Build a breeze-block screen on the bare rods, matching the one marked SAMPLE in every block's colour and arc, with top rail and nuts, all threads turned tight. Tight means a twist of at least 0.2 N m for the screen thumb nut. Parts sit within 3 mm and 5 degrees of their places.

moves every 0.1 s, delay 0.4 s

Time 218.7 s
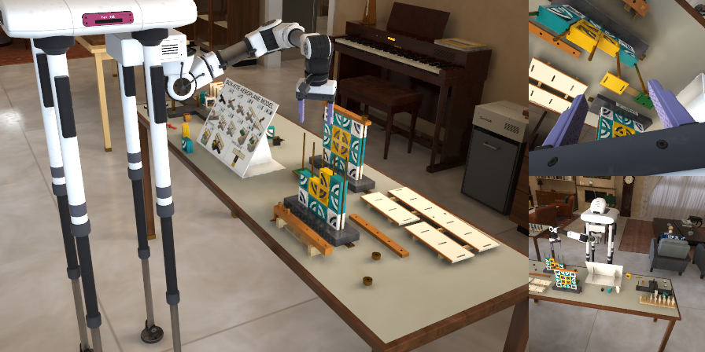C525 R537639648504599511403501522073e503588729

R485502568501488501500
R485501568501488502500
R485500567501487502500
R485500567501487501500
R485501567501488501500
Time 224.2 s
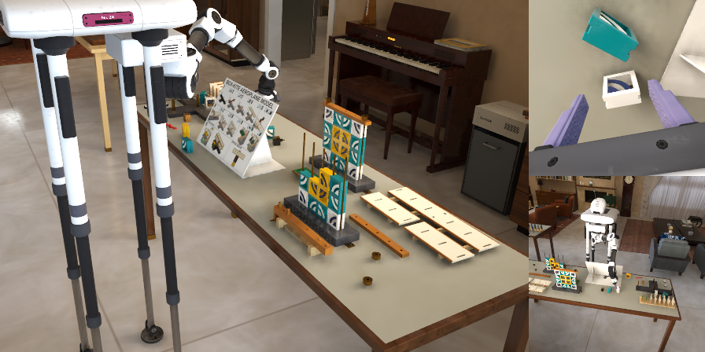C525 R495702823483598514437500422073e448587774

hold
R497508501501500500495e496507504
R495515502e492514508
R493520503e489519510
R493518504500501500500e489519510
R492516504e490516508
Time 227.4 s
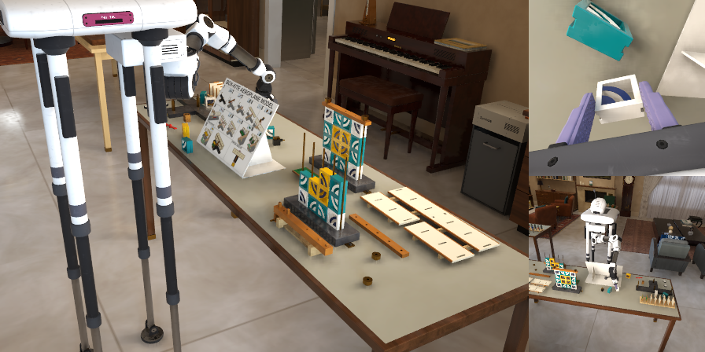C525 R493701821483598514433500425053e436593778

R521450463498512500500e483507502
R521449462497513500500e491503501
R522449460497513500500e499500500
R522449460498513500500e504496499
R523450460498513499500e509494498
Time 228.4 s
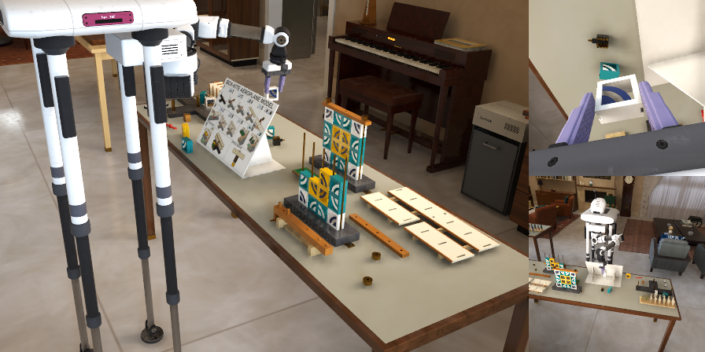C525 R512656790491599514411499455053e428592778

R533485443499519499500
R534491442499520499500
R534497441499520498500
R534499440499520498500
R535500440500520498500
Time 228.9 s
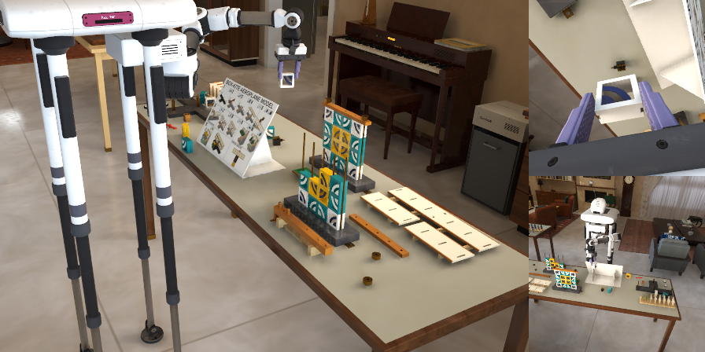C525 R526638765496599514402499482053e443587775

R535499440500520499500
R534499440500520498500
R534500441501520498500
R534500441501520498500
R534499440501520498500
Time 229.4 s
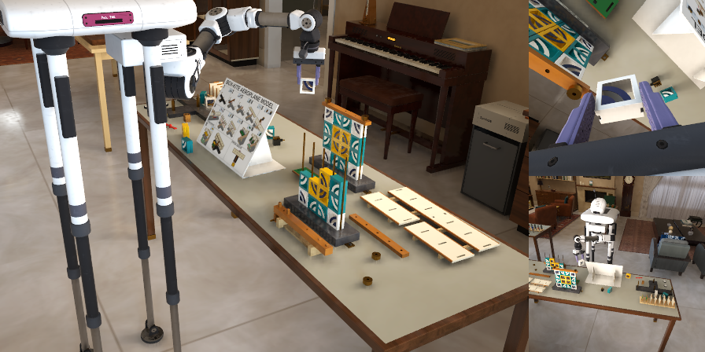C525 R543637735503599513402501518053e465587768

R534499440501520498500
R534499441502520498500
R534499441502520498500
R534499441502520497500
R533499442503520497500
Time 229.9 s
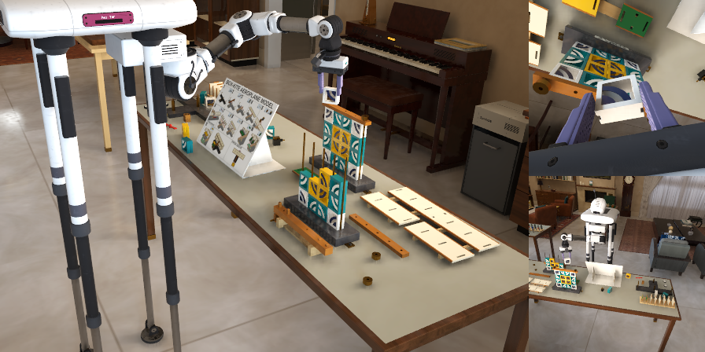C525 R560637705510599512414503551053e487588752

R531498445503519498500
R526499455502515498500
R520499467502511498500
R512499480501507499500
R507499488501505499500
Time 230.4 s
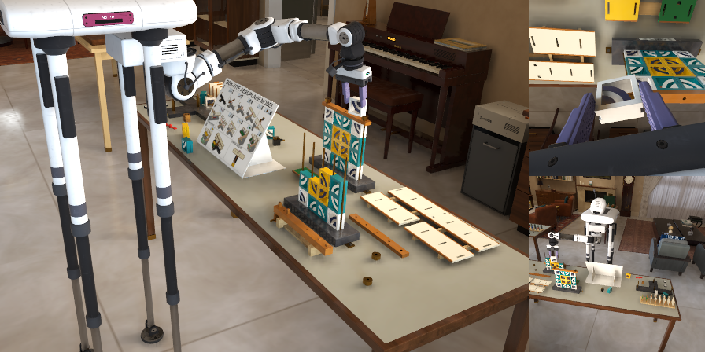C525 R579636672518598512439501579053e505590728

R505500492500503499500
R505499493500502499500
R503499495
hold
hold
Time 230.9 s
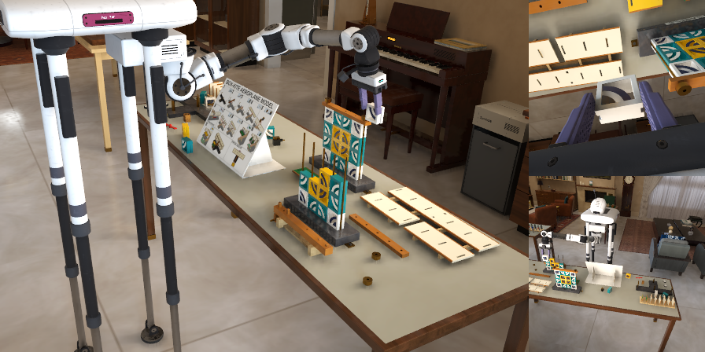C525 R585637661521597511450501587053e509591717

hold
B497499500
B489495500
B476489500
R499498498501501500500 B463483500
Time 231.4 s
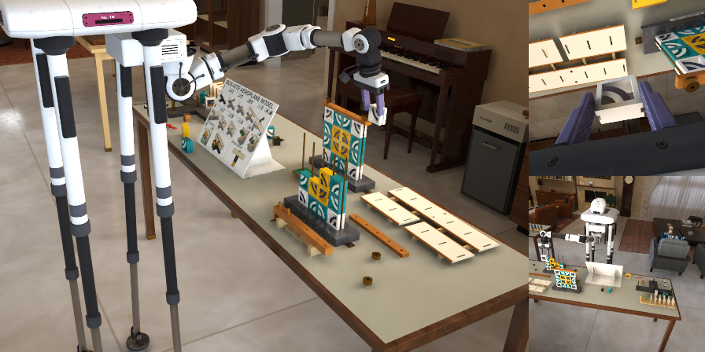C525 R586636660521597511451501587053e510591716

B453477501
B446474501
R500500500 B441472501
B440472500
B442472500
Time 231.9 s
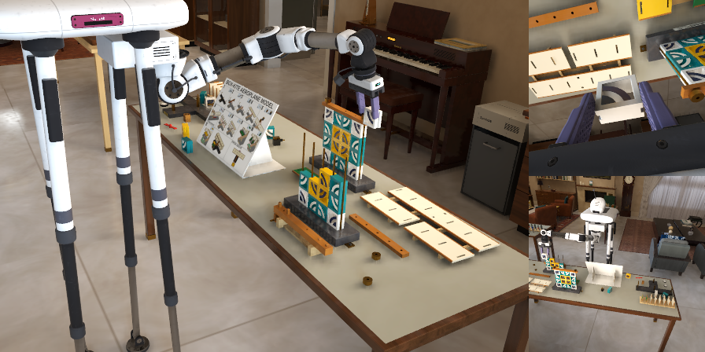C525 R577636648521597511451500587053e501591704

B448475501
B456479501
B466484501
B478490500
hold
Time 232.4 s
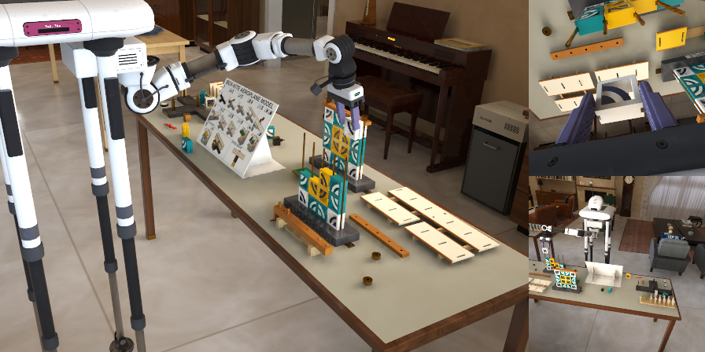C525 R557636620521597512451500587053e482591677

hold
hold
hold
hold
hold
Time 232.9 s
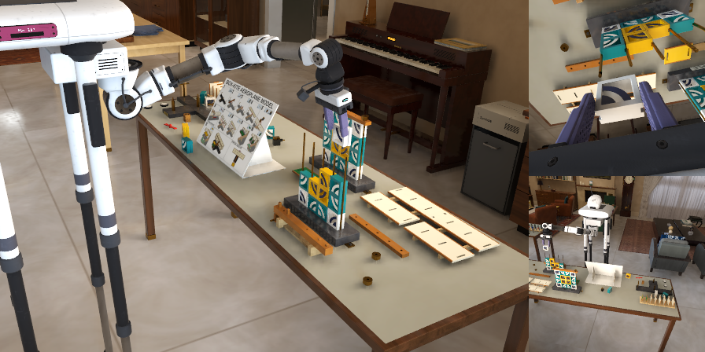C525 R553637614521597512451500587053e476591669

hold
R500501500
R499503498
R498507497
R499511497
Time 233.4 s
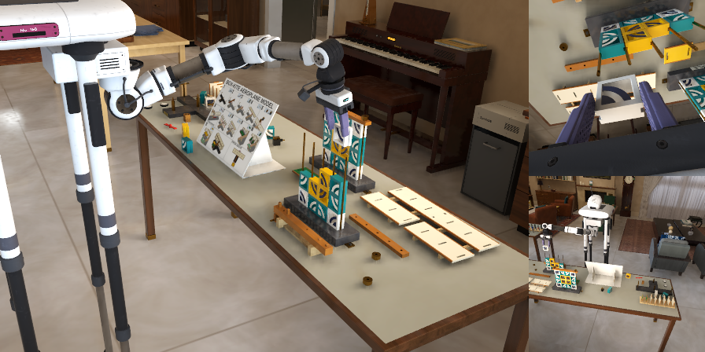C525 R553636614521597512451500587053e476591669

R500513499
R500509500
hold
hold
hold
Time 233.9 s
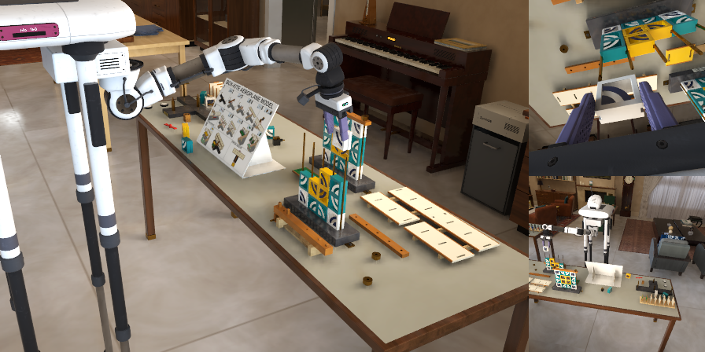C525 R552641613521597512451500587053e477593669

R500504500499500500500
R500508500
R500509500
R500506500
R500506500
R500507500
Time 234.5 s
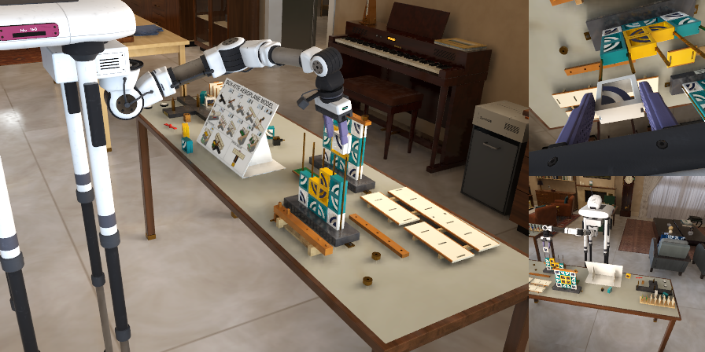C525 R552643613521597511451501587053e477594670

R500508500
R500507500
R500505501
R500504501
R500504500
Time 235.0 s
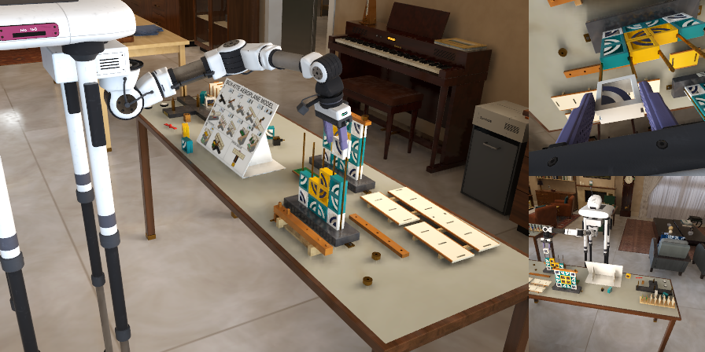C525 R552647613521597511451501587053e477596671

R500503500
R500502499
hold
hold
hold
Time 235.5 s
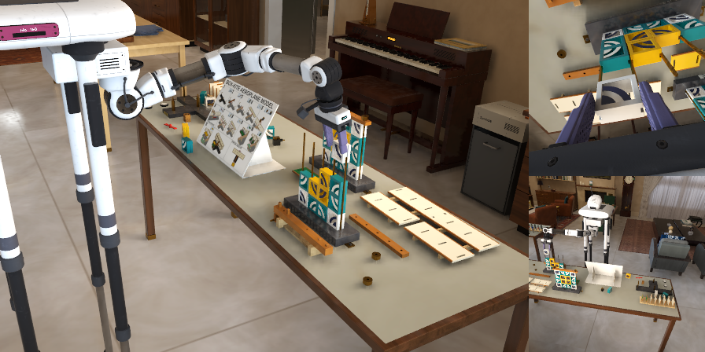C525 R552649613521597510451501587053e477597671

R500505501
R500512501
R500518500
R500520499
R500520500
R500519500
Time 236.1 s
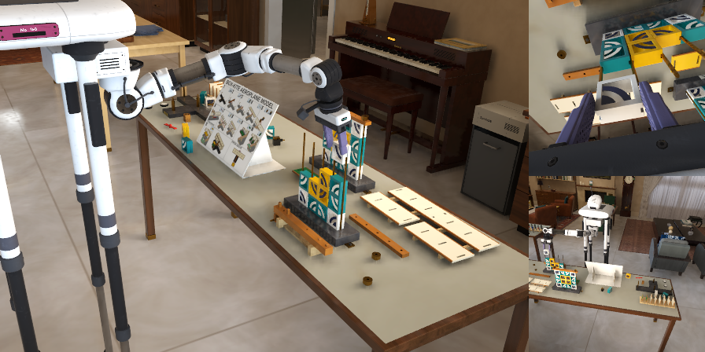C525 R552652613521597511451501587053e478598672

R500517500
R500514500
R500508500
hold
hold
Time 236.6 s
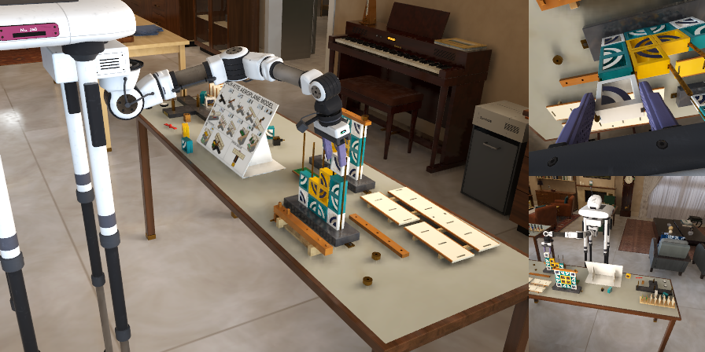C525 R552661613521597510451501587053e479603672

R500500500500500500517
hold
hold
hold
hold
hold
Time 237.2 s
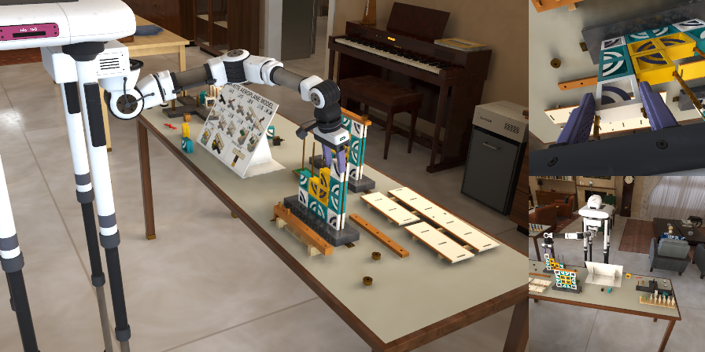C525 R552663613521597510451501587061e479604673

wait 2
R490494500500497500503
R481488501499493499500
R475485509497487498500
R474486519495481497500
R473487528494475496500
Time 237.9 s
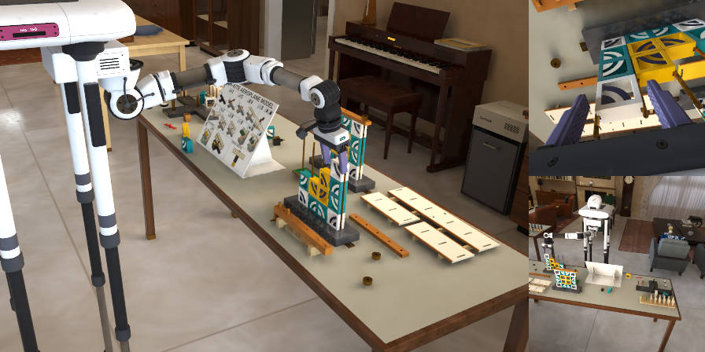C525 R551663613521597511450501587070e478603673

R472487534494471496500
R468486542492465496500
R465484548491459495500
R462484553490456494500e459494550
R462483554490456494500e458507550
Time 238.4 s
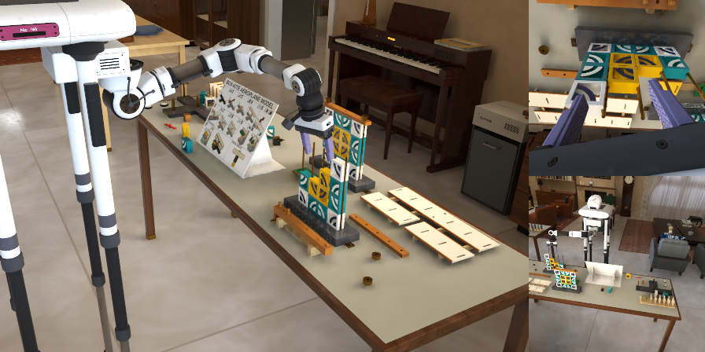C525 R537655622523597510424511564073e470596688

R462484554489456494500e453507548
R462484554489455494500e447500542
R461484554488455493500
R461486554488455493500
R462489555488455494500
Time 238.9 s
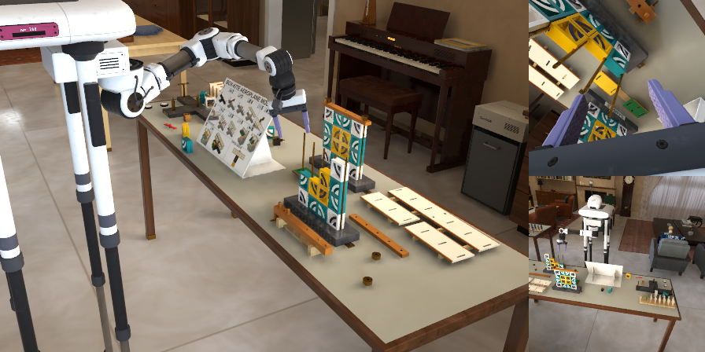C525 R519647648525596511404526493073e449595712

R461492555487455494500
R461495556487455494500
R460497556487455494500e431512516
R461499556487455494500e431515511
R461500555487455493500e431517505
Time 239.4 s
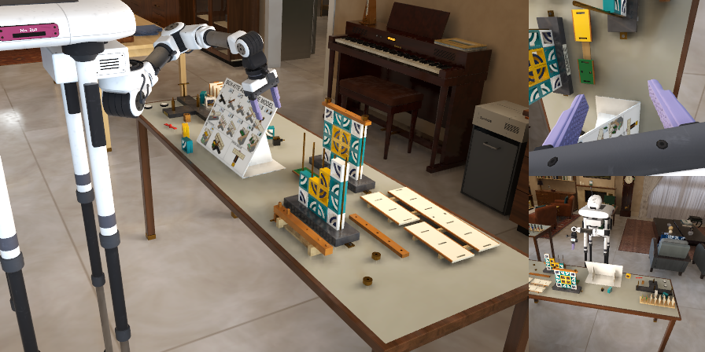C525 R500640675528595511442526423073e417594729

R461500555487455493500e431510497
R460500555486456493500e431506490
R460500555485456493500e436507486
R460500555485456494500e444512485
R461500555486456494500e451514484
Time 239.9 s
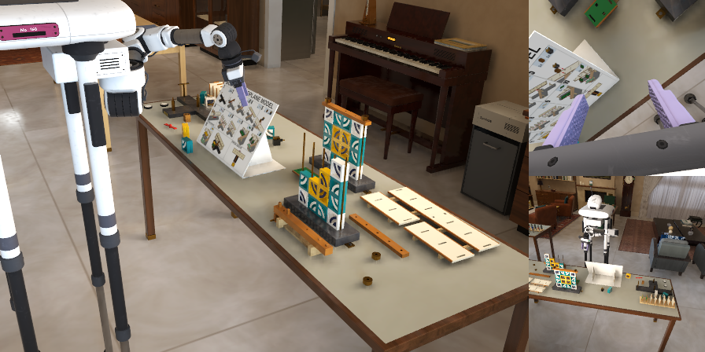C525 R478639706532594511525503403073e382601733

R461501555485456494500
R461503554485456493500
R461506554485456493500
R461512553485457494500
R462518552485458494500
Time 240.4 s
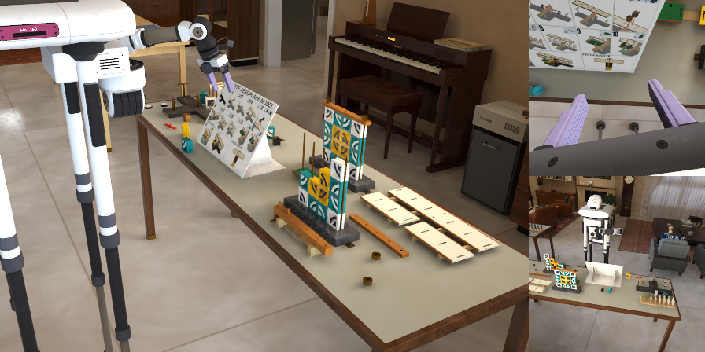C525 R460639731534593511580478444073e353607726

R464525550486460494500
R465530549486461494500
R467535547486463494500
R467538545486464495500
R468539544487465495500e494523497
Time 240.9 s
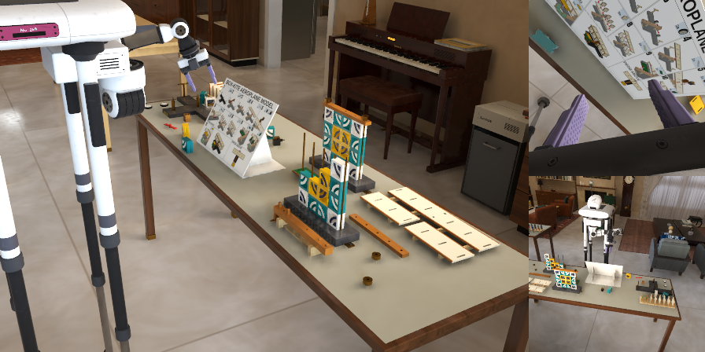C525 R439648760537592511588461527073e339613718

R468539544487465495500e497523498
R468539544487465494500e501523500
R468538544486466494500
R470537543486466494500
R471539541487468495500
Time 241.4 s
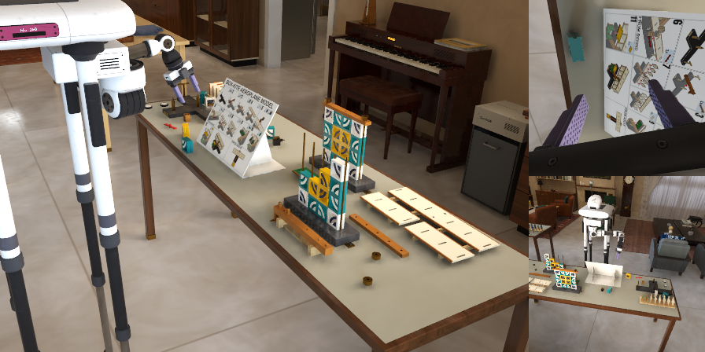C525 R425665780539591511555467577073e335624715

R477532535489473496500
R482525528491479497500
R488521522493483498500
R491520519495486498500
R494521517496488498500
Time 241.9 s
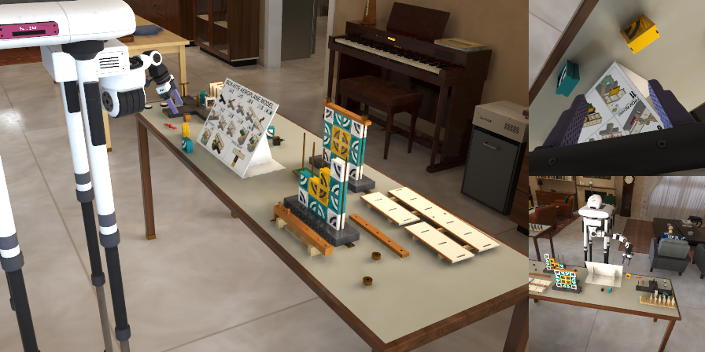C525 R410684801541590511501487599073e339633717

R497522516496489498500
R503522512497492499500
R506519508
R505512504500499500500
hold
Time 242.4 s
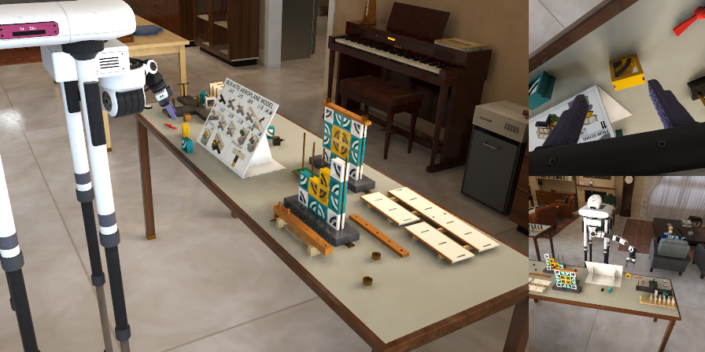C525 R405695811542590512476499597073e345638721

hold
hold
hold
R504506502500501500495
R507512504500502500500
R510516504
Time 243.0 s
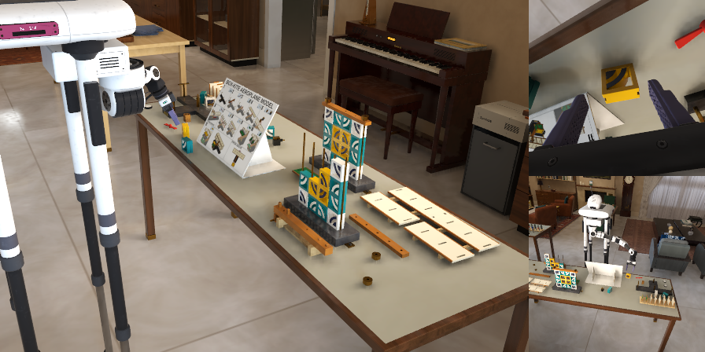C525 R407701813542590512473500596073e349640723

R509515504500501500500
R508514502
R507512502
R505507501
R502503501
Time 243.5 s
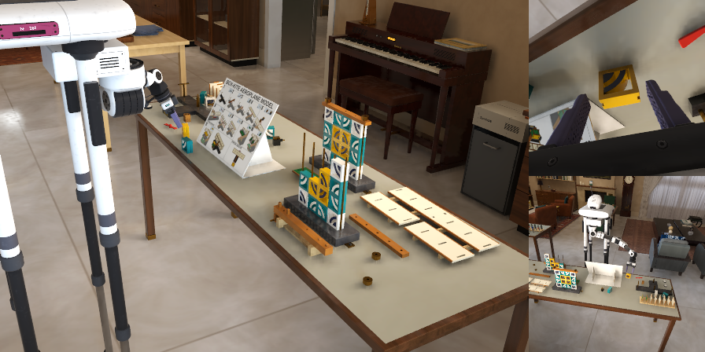C525 R410707815542590511475500597068e353643725

R500500500
hold
hold
R500500500500501500500
R499500500
hold
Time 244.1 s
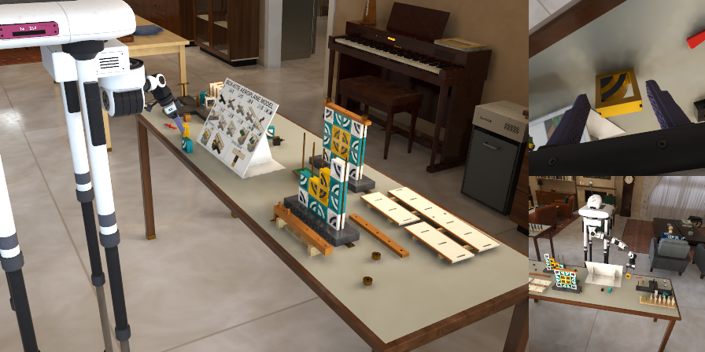C525 R412709815542590511475500597068e355644725

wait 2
R500500500500500500460
R500500500500500500460
R500500500500500500460
hold
R500500500500500500460
R500500500500500500490
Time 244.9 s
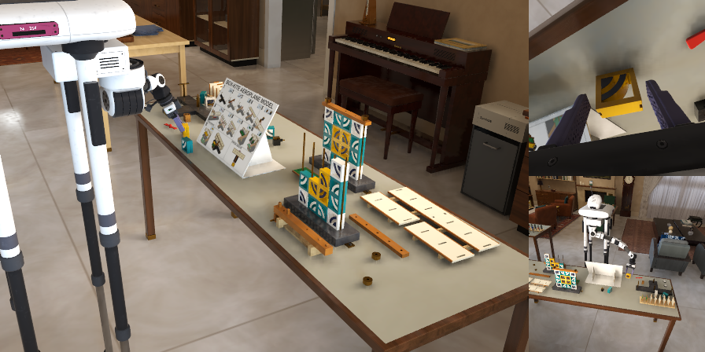C525 R412709815543590511476500597068e355644725

R500500500500500500490
R500500500500500500490
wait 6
R502489497501502501500
R504477494502505501500
R507469489504509501500
R510468485506513501500
R514468481508517502500
R517467477509520503500
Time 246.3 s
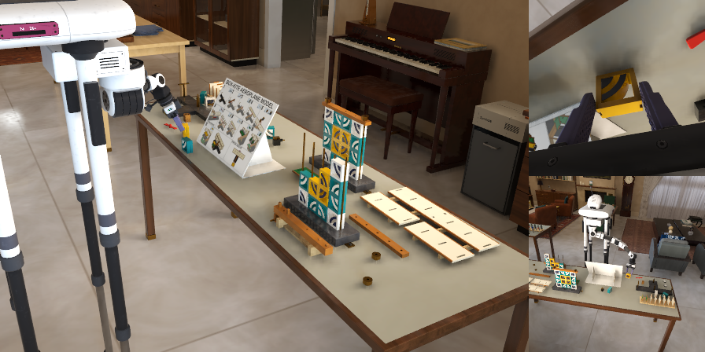C525 R412707814542590511478499597053e354642725

R521463471511526503500
R525457466514531504500
R527454462515534504500e487482494
R529453460515535504500e491481496
R529452460515535504500e495480498
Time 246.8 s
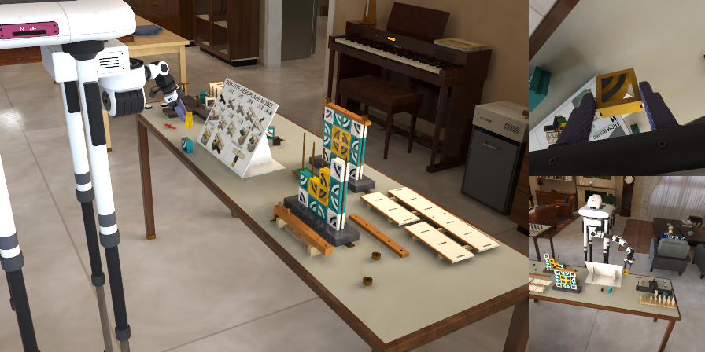C525 R419690805541590511505485599053e346635722

R530451461516535505500e497477499
R529453460516535505500e500478500
R530453460516535505500e505478503
R531454459516537505500e507479504
R533457457517539505500
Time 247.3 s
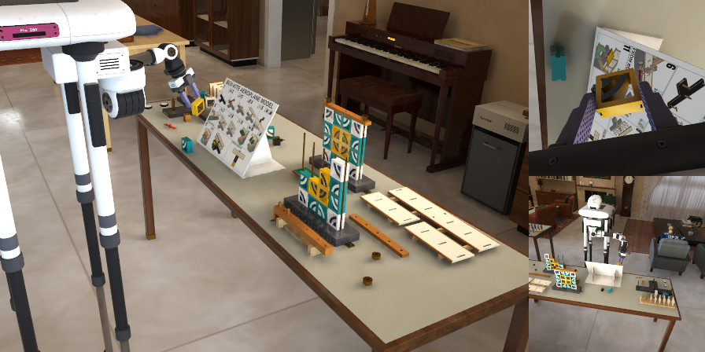C525 R432667786541590512559464572053e341624720

R534466453518541506500
R536473450519544507500
R538481448520546507500
R538488448520546507500
R538495448520546507500
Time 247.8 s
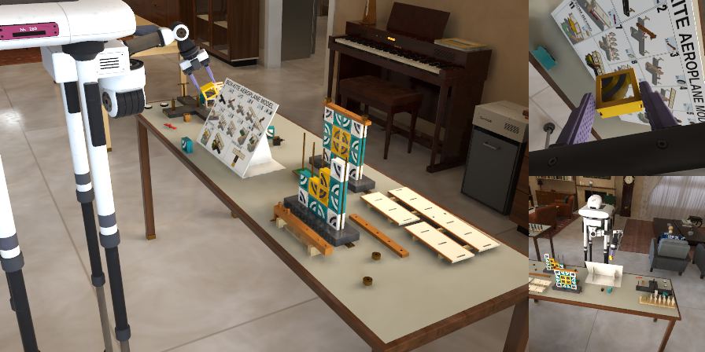C525 R448644765541590513590458509053e345613722

R538498448520546508500
R538500447520547508500
R538500447520547508500
R538500447520547508500
R538499447520546508500
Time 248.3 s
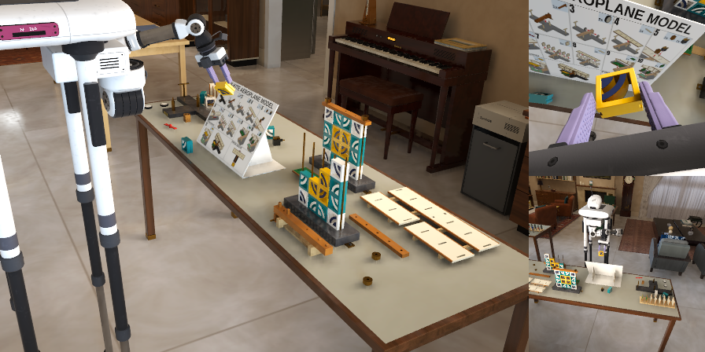C525 R466637739540591515568482429053e359606728

R538499447520546508500
R538499448520547508500
R538499447520547509500
R537499447520547509500
R537499447520546509500
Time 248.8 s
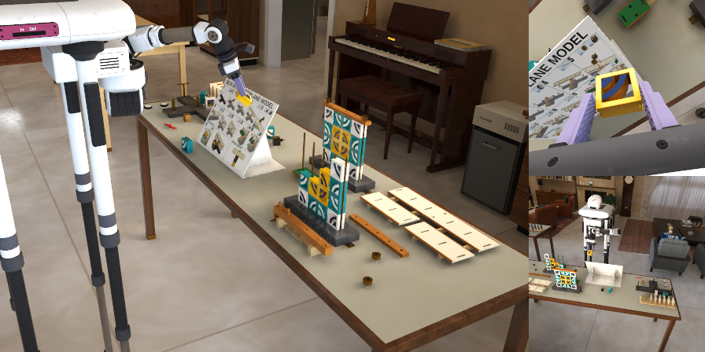C525 R485637712539591516494520402053e383598733

R537499447520546509500e568500487
R538499447520547510500e569505483
R538500447519547510500
R538499447519547510500e561495469
R536498447519546509500e561505467
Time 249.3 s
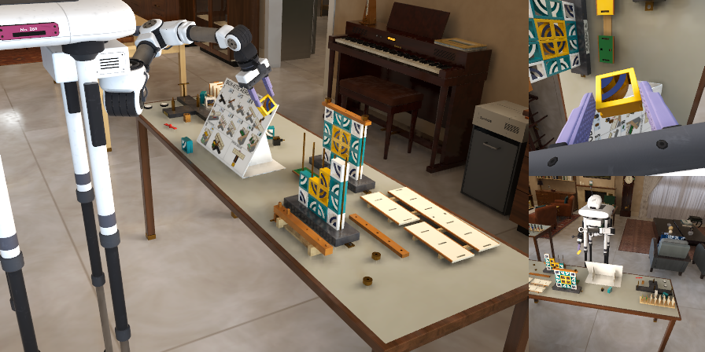C525 R504637685538591518424541450053e415591729

R534499452518542509500e554507467
R530501458516537508500
R523500467512529506500
R517500474509523504500
R514501480508519504500
